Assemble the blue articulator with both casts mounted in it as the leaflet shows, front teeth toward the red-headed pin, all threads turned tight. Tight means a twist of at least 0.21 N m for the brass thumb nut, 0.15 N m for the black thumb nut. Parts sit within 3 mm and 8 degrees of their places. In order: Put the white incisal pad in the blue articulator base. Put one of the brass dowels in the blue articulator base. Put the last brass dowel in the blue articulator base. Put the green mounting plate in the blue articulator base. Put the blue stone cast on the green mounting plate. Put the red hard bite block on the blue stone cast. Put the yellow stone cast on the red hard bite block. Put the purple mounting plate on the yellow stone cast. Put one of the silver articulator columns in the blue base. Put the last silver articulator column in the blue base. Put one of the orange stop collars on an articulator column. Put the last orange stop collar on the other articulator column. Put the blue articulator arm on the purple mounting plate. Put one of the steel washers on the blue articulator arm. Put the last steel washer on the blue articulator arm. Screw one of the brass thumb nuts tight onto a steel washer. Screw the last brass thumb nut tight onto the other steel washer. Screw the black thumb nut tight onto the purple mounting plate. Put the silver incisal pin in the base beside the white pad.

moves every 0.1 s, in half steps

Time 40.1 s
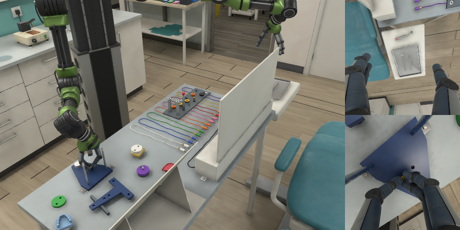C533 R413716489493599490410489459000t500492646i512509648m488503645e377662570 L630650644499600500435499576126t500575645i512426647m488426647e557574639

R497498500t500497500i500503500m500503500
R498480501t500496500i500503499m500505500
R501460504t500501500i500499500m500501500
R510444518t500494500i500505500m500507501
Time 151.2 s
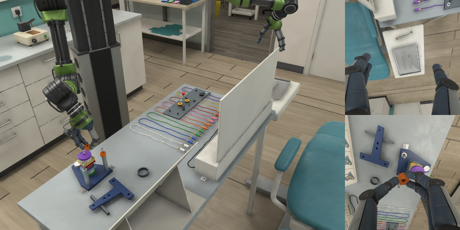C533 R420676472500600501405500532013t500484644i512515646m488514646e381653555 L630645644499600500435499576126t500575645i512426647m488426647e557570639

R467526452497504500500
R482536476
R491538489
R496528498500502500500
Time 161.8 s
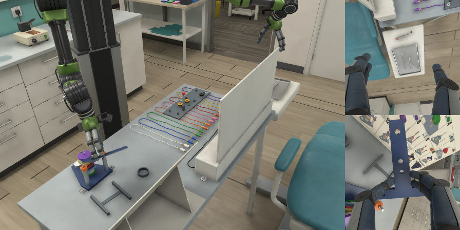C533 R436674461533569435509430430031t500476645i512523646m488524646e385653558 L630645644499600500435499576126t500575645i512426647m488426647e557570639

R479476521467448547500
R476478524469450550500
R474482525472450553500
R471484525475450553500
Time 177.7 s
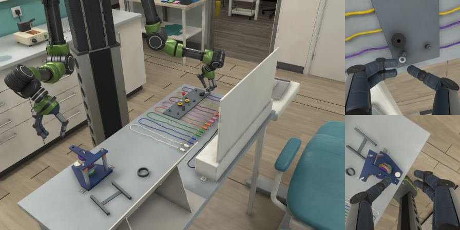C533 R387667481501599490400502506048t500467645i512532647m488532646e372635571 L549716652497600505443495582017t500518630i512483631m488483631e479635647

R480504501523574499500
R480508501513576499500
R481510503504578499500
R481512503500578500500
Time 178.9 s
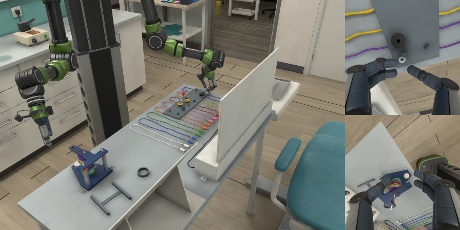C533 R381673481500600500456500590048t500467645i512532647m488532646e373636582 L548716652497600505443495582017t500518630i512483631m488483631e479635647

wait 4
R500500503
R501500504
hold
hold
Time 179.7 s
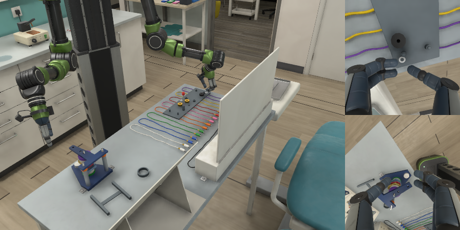C533 R381673482500600500456500590048t500467645i512532647m488532646e373636582 L548716652497600504443495582017t500518630i512483631m488483631e479635647

hold
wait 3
L500512503
L501526502
L501532502
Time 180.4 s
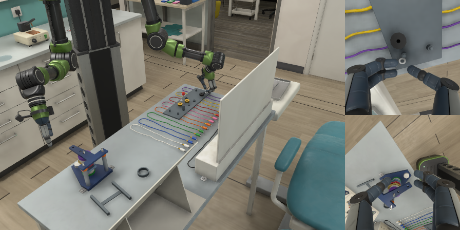C533 R381673482500600500456500590048t500467645i512532647m488532646e373636582 L549719652497600505443495582017t500518630i512483631m488483631e480634646

L500528500
L498518501
L498506501500500500500
L498500501
Lt500496500i500504500m500504500
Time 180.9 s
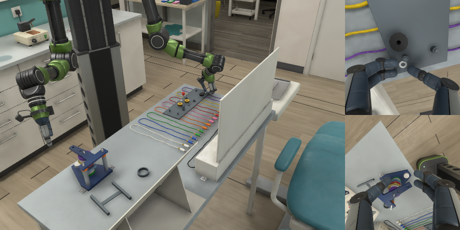C533 R381673482500600500456500590048t500467645i512532647m488532646e373636582 L549722652497600505443495582017t500518630i512483630m488483631e481634646

Lt500495500i500505500m500505500
Lt500495500
Lt500495500i500505500m500505500
Lt500495500i500505500m500505500
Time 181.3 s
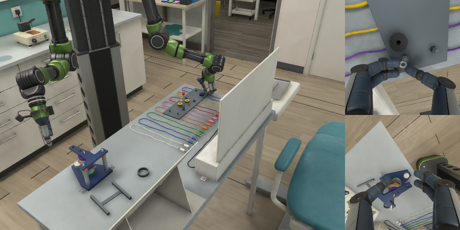C533 R381673482500600500456500590048t500467645i512532647m488532646e373636582 L549722652497600505443494582007t500513630i512488630m488488631e481634646

Lt500495500i500505500m500505500
Lt500499500i500501500m500505500
Lm500500499
Lt500497498i500503498m500500499
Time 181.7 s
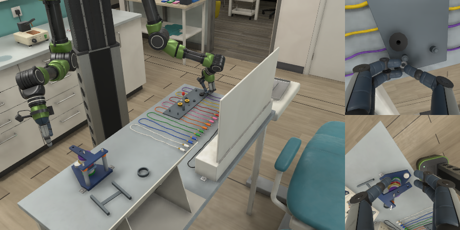C533 R381673482500600500456500590048t500467645i512532647m488532646e373636582 L549721652497600505443494582003t500511630i512489632m488493631e481634646

Lt500495497i500504498m500501499
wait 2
L500480500500504500500
L497456497500510500500
L488428486500520497500
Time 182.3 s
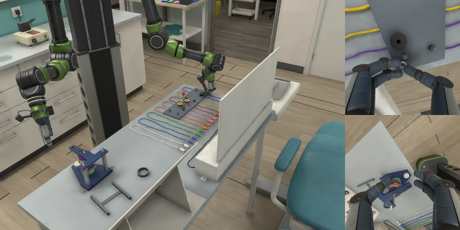C533 R381673482500600500456500590048t500467645i512532647m488532646e373636582 L549718652497600505445494583002t500511630i512488632m488494629e480634646

L476412473500528497500
L458406449499538493500
L443410428499546490500
L429422408500556484500
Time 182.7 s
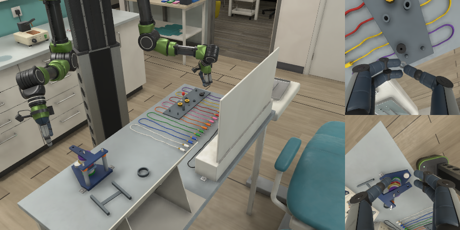C533 R381673482500600500456500590048t500467645i512532647m488532646e373636582 L543702644502600505464496593002t500511630i512488632m488494629e466636648

L420434395500562484500
L413450387498566489500
L411460382499570496500t500497499i500506497
L411470379498574501500
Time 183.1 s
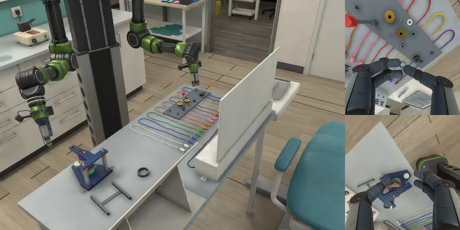C533 R381673482500600500456500590048t500467645i512532647m488532646e373636582 L528692624512599502503497600002t500511630i512488632m488494629e453635657

L412478377501576504500
L411484379502578506500
L411486379502580506500
L412488380504580507500
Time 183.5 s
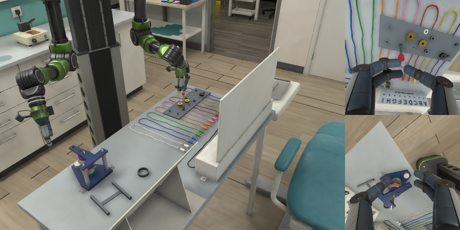C533 R381673482500600500456500590048t500467645i512532647m488532646e373636582 L512689602510599500549495587002t500511630i512489632m488494629e456635662

L413488382505580506500
L415488383508580506500
L415488383508580506500
L416488385508580506500
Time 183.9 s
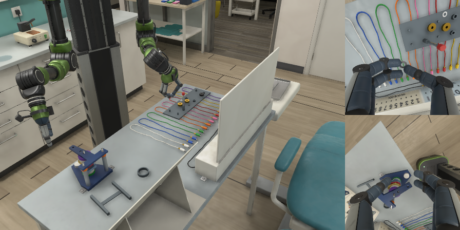C533 R381673482500600500456500590048t500467645i512532647m488532646e373636582 L497686580507600501585494552002t500511630i512489632m488494629e463636655

L415490386504580505500
L415490386503580503500
L413488385500580503500
L413488382498580501500
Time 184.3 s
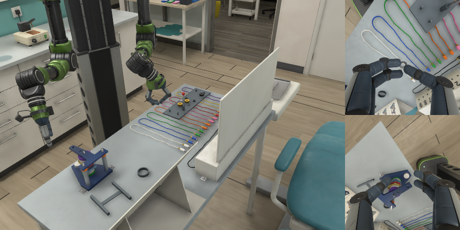C533 R381673482500600500456500590048t500467645i512532647m488532646e373636582 L481684559506600501600494505002t500511630i512489632m488494629e464636644

L413488382498580501500
L412488380498582501500
L410486377498580501500
L408486376497578503500
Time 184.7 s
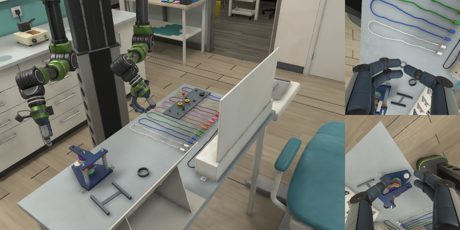C533 R381673482500600500456500590048t500467645i512532647m488532646e373636582 L466682538506600499590494457002t500511630i512489632m488494629e461634631

L408486376497576503500
L410486377497574503500
R500498503 L411486376498572501500
L410486374498568501500
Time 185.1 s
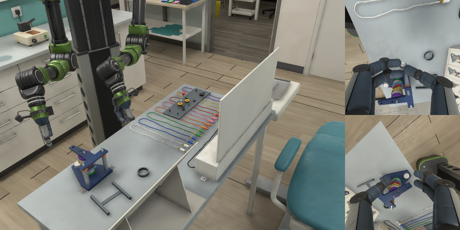C533 R381673481500600500456500590048t500467645i512532647m488532646e373636582 L449680515504600497561495421000t500510630i512491631m488494629e456629615

L411486376498564501500t500496498m500501500
L416490385497556503500
L434496409497542503500i500501500
L462498451t500498499i500501500m500501500
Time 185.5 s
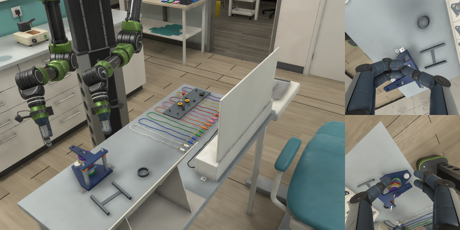C533 R381673481500600500456500590048t500467645i512532647m488532646e373636582 L434679494502600496530495405000t500506628i512494629m488495629e450619597

hold
Li500501500m500501500
hold
L501498504500500500500i500501500m500501500
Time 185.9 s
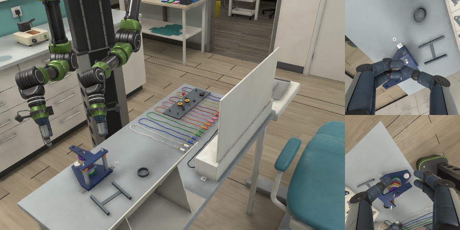C533 R381673482500600500456500590048t500467645i512532647m488532646e373636582 L432679492502600495527495404000t500506628i512495629m488495630e449618595

hold
Li500501500
L502494506500498500500
L506490513500496500500
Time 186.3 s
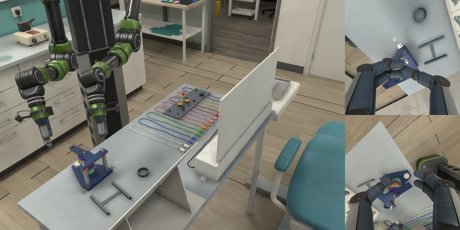C533 R381673481500600500456500590048t500467645i512532647m488532646e373636582 L432679492502600496527495404000t500506628i512495630m488495630e449618595

L511498525500490500500t500501500i500499500m500499500
L516512537500484500500t500507501i500493500m500493500
L517534541498478501500t500511502i500489501m500489501
L514552538497472500500t500511502i500489501m500489501
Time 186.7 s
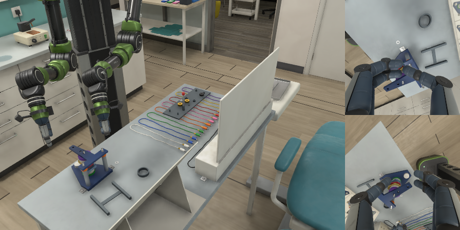C533 R381673482500600500456500590048t500467645i512532647m488532646e373636582 L435681497502600495535495407003t500511629i512490630m488490630e450621599

L511568528499468498500t500507501i500493501
L507574520499468498500
L505568512500472500500
L502554506500480500500
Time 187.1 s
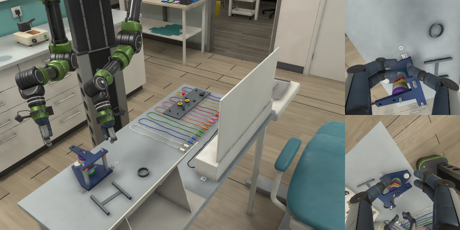C533 R381673481500600500456500590048t500467645i512532647m488532646e373636582 L436694501503600495553495415017t500518630i512483631m488483631e449621599

L501532504
hold
L501502504498498501500
hold
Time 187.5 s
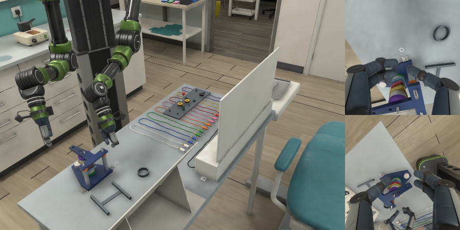C533 R381673481500600500456500590048t500467645i512532647m488532646e373636582 L436698501503600495557495418017t500518630i512483631m488483631e448619598

hold
hold
R500506503e500506497 L500504503e499504496
R500520503e500522497 L500518503e499518496
